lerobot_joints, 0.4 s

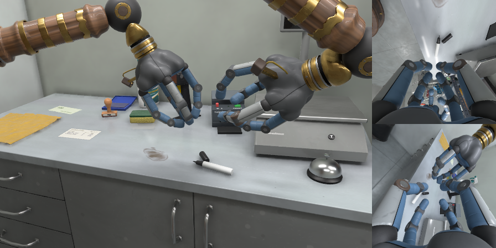R joints -27 88 125 93 -56 -110 -79, 705 -120 210, 15 87 -48, 97 -4 24, 49, tips 0 -34 179, 35 0 179, 0 34 179, -34 0 179. L joints 38 52 -80 96 61 -74 -88, 728 6 162, 18 -45 -88, 76 63 -17, 21, tips 0 21 178, 20 0 178, 0 -20 178, -20 0 178. Torso joints 529. Camera 81 -337 430, 82 44 -36, 46 -89 -3
{"right_j1.pos": -27.1, "right_j2.pos": 87.9, "right_j3.pos": 125.0, "right_j4.pos": 93.1, "right_j5.pos": -55.7, "right_j6.pos": -110.0, "right_j7.pos": -78.7, "right_grip.pos": 25, "right_thumb_x.pos": 0.0, "right_thumb_y.pos": -34.2, "right_thumb_z.pos": 178.8, "right_index_x.pos": 34.5, "right_index_y.pos": 0.0, "right_index_z.pos": 178.7, "right_middle_x.pos": 0.0, "right_middle_y.pos": 34.5, "right_middle_z.pos": 178.7, "right_ring_x.pos": -34.5, "right_ring_y.pos": 0.0, "right_ring_z.pos": 178.7, "left_j1.pos": 37.7, "left_j2.pos": 51.7, "left_j3.pos": -79.8, "left_j4.pos": 95.8, "left_j5.pos": 60.6, "left_j6.pos": -74.1, "left_j7.pos": -87.6, "left_grip.pos": 11, "left_thumb_x.pos": 0.0, "left_thumb_y.pos": 21.2, "left_thumb_z.pos": 178.4, "left_index_x.pos": 19.7, "left_index_y.pos": 0.0, "left_index_z.pos": 177.9, "left_middle_x.pos": 0.0, "left_middle_y.pos": -19.6, "left_middle_z.pos": 177.8, "left_ring_x.pos": -20.4, "left_ring_y.pos": -0.1, "left_ring_z.pos": 177.8, "t1.pos": 529.5}

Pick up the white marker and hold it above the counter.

{"right_j1.pos": -25.4, "right_j2.pos": 86.5, "right_j3.pos": 121.7, "right_j4.pos": 88.9, "right_j5.pos": -57.7, "right_j6.pos": -107.7, "right_j7.pos": -74.7, "right_grip.pos": 25, "right_thumb_x.pos": 0.0, "right_thumb_y.pos": -34.1, "right_thumb_z.pos": 178.5, "right_index_x.pos": 34.9, "right_index_y.pos": 0.0, "right_index_z.pos": 178.8, "right_middle_x.pos": 0.0, "right_middle_y.pos": 34.9, "right_middle_z.pos": 178.8, "right_ring_x.pos": -34.9, "right_ring_y.pos": 0.0, "right_ring_z.pos": 178.8, "left_j1.pos": 24.3, "left_j2.pos": 57.0, "left_j3.pos": -79.9, "left_j4.pos": 81.5, "left_j5.pos": 60.0, "left_j6.pos": -78.1, "left_j7.pos": -86.2, "left_grip.pos": 22, "left_thumb_x.pos": 0.0, "left_thumb_y.pos": 31.4, "left_thumb_z.pos": 178.9, "left_index_x.pos": 31.0, "left_index_y.pos": 0.0, "left_index_z.pos": 179.3, "left_middle_x.pos": 0.0, "left_middle_y.pos": -31.0, "left_middle_z.pos": 179.1, "left_ring_x.pos": -31.8, "left_ring_y.pos": -0.1, "left_ring_z.pos": 179.2, "t1.pos": 529.4}
